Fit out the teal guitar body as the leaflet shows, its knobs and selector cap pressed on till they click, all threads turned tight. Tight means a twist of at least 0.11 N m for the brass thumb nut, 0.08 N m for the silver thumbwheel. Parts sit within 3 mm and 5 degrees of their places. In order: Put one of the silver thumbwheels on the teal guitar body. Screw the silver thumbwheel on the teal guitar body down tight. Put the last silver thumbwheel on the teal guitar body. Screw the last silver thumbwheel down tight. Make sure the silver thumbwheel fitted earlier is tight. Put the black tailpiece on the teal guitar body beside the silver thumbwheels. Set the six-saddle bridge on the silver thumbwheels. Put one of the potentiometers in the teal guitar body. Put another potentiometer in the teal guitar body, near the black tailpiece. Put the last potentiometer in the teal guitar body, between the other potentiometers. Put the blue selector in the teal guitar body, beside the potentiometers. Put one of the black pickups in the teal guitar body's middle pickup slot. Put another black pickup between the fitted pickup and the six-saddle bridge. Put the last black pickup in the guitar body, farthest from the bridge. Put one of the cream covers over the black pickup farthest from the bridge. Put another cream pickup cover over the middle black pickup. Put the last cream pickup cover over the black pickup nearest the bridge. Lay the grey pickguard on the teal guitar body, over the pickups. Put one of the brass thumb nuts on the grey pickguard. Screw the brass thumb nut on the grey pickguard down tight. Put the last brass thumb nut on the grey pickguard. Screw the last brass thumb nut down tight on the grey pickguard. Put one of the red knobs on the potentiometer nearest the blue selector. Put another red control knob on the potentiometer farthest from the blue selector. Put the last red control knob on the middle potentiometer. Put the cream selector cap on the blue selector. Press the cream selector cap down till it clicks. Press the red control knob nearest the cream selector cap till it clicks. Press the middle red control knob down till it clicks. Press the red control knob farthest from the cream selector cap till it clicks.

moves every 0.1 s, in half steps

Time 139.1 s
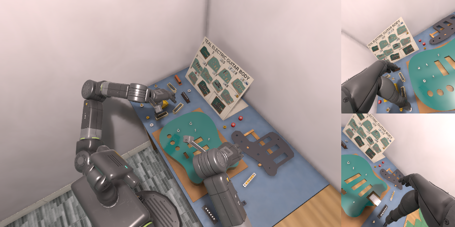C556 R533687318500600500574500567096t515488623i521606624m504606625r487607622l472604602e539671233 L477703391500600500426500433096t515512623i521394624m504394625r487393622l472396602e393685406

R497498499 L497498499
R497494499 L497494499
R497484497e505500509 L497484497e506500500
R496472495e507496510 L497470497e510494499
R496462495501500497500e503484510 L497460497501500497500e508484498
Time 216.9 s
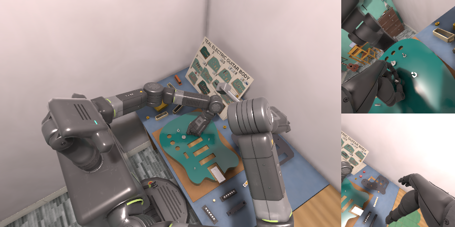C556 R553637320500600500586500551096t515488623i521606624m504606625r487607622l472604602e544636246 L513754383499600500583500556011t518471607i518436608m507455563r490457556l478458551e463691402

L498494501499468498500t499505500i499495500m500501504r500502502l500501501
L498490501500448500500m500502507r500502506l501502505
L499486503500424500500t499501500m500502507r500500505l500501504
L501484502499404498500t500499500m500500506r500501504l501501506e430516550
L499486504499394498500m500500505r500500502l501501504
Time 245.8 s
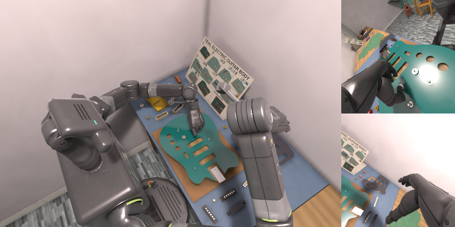C556 R553637320500600500586500551096t515488623i521606624m504606625r487607622l472604602e544636246 L509744381500600500469500595016t517475606i517431608m506456574r490460566l479461559e432700417

L478488490500408500500
L480490490500410500500
L479492488498410501500
L479494488498408501500
L479496488500408500500
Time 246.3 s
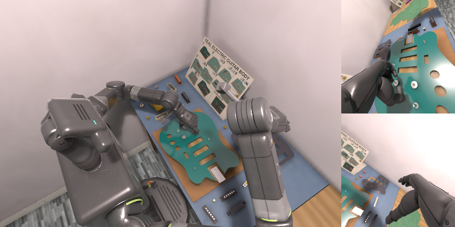C556 R553637320500600500586500551096t515488623i521606624m504606625r487607622l472604602e544636246 L504742379499600500408499539016t517475606i517431608m506456574r490460566l479461559e412702419

L480496490500408500500
L482496489500408500500
L482498489502408499500
L482502491502412499500
L483502493500420500500
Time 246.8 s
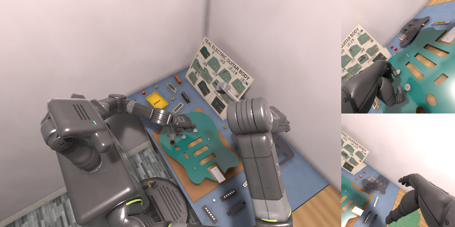C556 R553637320500600500586500551096t515488623i521606624m504606625r487607622l472604602e544636246 L499742376501600499408501460016t517475606i517431608m506456574r490460566l479461559e411715409

L485504492501432502500
L487506493501444504500
L490510495501462504500
L492510496501478502500
L496506499501490502500
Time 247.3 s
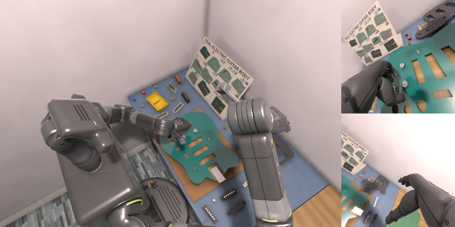C556 R553637320500600500586500551096t515488623i521606624m504606625r487607622l472604602e544636246 L497743375500600500430500428016t517475606i517431608m506456574r490460566l479461559e417723398

hold
hold
L497500499500500500500
hold
L500500500
L500508500
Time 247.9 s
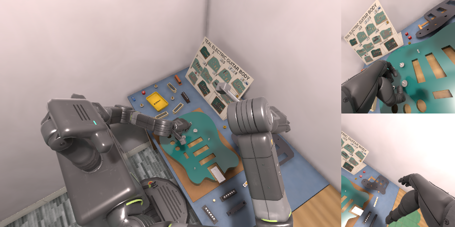C556 R553637320500600500586500551096t515488623i521606624m504606625r487607622l472604602e544636246 L496744375500600500430500428016t517475606i517431608m506456574r490460566l479461559e417724398

L498518501
L498524501502500499500e490498503
L500524500
L500524500
L498524501
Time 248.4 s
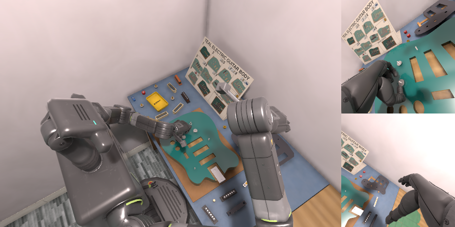C556 R553637320500600500586500551096t515488623i521606624m504606625r487607622l472604602e544636246 L497749375500600501430500428016t517475606i517431608m506456574r490460566l479461559e415724397

L497520499
L497516499
L500512500
L500506500
hold
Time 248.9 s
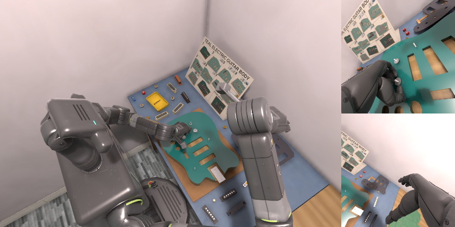C556 R553637320500600500586500551096t515488623i521606624m504606625r487607622l472604602e544636246 L497754375500600501430500428016t517475606i517431608m506456574r490460566l479461559e413724397

hold
Lt500497500i500503500
Lt500495500i500505500
hold
Li500505500
Lt500503500i501505500
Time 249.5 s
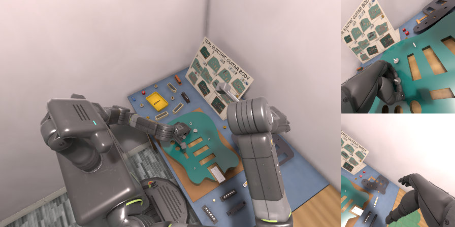C556 R553637320500600500586500551096t515488623i521606624m504606625r487607622l472604602e544636246 L497754375500600500430500428010t517471607i518436608m506456574r490460566l479461559e413725397

Li501505500
Lt500498499i500502499
Lt501491497i501507496m500500497r500500498l500500498
Lt501486494i502511493r500500497
Lt501487494i502512493m500500497l501500497
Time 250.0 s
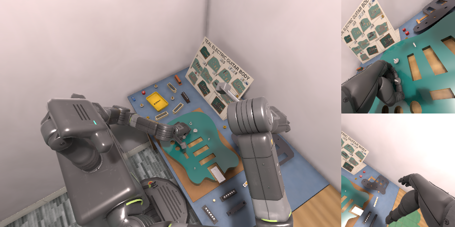C556 R553637320500600500586500551096t515488623i521606624m504606625r487607622l472604602e544636246 L497754375500600500430500428008t517471606i518438607m506456572r490460564l479461558e413724397

Lt502485494i503515493m500500497r500500497
Lm500500497r500500497l501499498
Li503515492m500500497l500500498
Lt501486493m500500497r500500497l500500498
hold
